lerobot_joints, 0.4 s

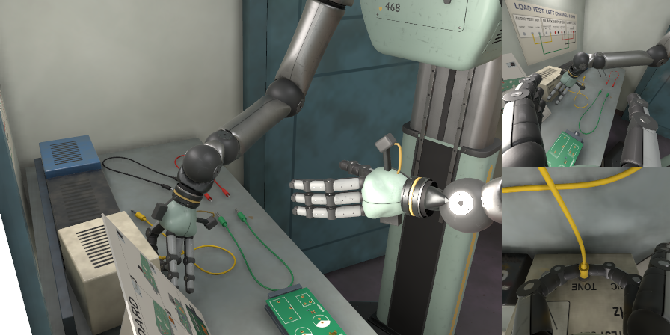R joints 14 13 -20 81 -4 -63 -58, 641 -217 38, 50 -8 -86, 11 99 -2, 7, tips 0 -16 128, 23 99 132, 0 9 129, -23 107 125. L joints 7 37 -12 107 -63 19 119, 462 66 283, 15 -97 -17, -99 -15 0, 126, tips 0 76 145, 23 -74 147, 0 -74 147, -23 -74 147. Torso joints 829. Base. Camera 1062 538 691, -60 -66 -45, -74 67 0
{"right_j1.pos": 13.9, "right_j2.pos": 13.0, "right_j3.pos": -20.4, "right_j4.pos": 81.2, "right_j5.pos": -4.1, "right_j6.pos": -63.1, "right_j7.pos": -58.1, "right_grip.pos": 6, "right_thumb_x.pos": 0.0, "right_thumb_y.pos": -16.3, "right_thumb_z.pos": 128.2, "right_index_x.pos": 23.0, "right_index_y.pos": 99.4, "right_index_z.pos": 132.1, "right_middle_x.pos": 0.0, "right_middle_y.pos": 8.8, "right_middle_z.pos": 128.7, "right_ring_x.pos": -23.0, "right_ring_y.pos": 106.9, "right_ring_z.pos": 124.9, "left_j1.pos": 7.1, "left_j2.pos": 36.7, "left_j3.pos": -12.3, "left_j4.pos": 107.0, "left_j5.pos": -63.2, "left_j6.pos": 18.7, "left_j7.pos": 118.6, "left_grip.pos": 100, "left_thumb_x.pos": 0.0, "left_thumb_y.pos": 75.7, "left_thumb_z.pos": 144.9, "left_index_x.pos": 23.0, "left_index_y.pos": -74.1, "left_index_z.pos": 146.5, "left_middle_x.pos": 0.0, "left_middle_y.pos": -74.1, "left_middle_z.pos": 146.5, "left_ring_x.pos": -23.0, "left_ring_y.pos": -74.1, "left_ring_z.pos": 146.5, "t1.pos": 828.9, "forward.pos": 0.0, "left.pos": 0.0, "turn_left.pos": 0.0}

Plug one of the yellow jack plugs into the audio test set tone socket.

{"right_j1.pos": 13.2, "right_j2.pos": 11.0, "right_j3.pos": -15.0, "right_j4.pos": 80.6, "right_j5.pos": -9.1, "right_j6.pos": -60.2, "right_j7.pos": -58.0, "right_grip.pos": 0, "right_thumb_x.pos": 0.0, "right_thumb_y.pos": 0.5, "right_thumb_z.pos": 117.6, "right_index_x.pos": 23.0, "right_index_y.pos": 99.3, "right_index_z.pos": 132.4, "right_middle_x.pos": 0.0, "right_middle_y.pos": -13.7, "right_middle_z.pos": 112.6, "right_ring_x.pos": -23.0, "right_ring_y.pos": 107.5, "right_ring_z.pos": 123.3, "left_j1.pos": 7.3, "left_j2.pos": 36.7, "left_j3.pos": -12.4, "left_j4.pos": 106.8, "left_j5.pos": -63.2, "left_j6.pos": 18.7, "left_j7.pos": 118.6, "left_grip.pos": 100, "left_thumb_x.pos": 0.0, "left_thumb_y.pos": 75.8, "left_thumb_z.pos": 144.9, "left_index_x.pos": 23.0, "left_index_y.pos": -74.1, "left_index_z.pos": 146.5, "left_middle_x.pos": 0.0, "left_middle_y.pos": -74.1, "left_middle_z.pos": 146.5, "left_ring_x.pos": -23.0, "left_ring_y.pos": -74.1, "left_ring_z.pos": 146.5, "t1.pos": 828.9, "forward.pos": 0.0, "left.pos": 0.0, "turn_left.pos": 0.0}
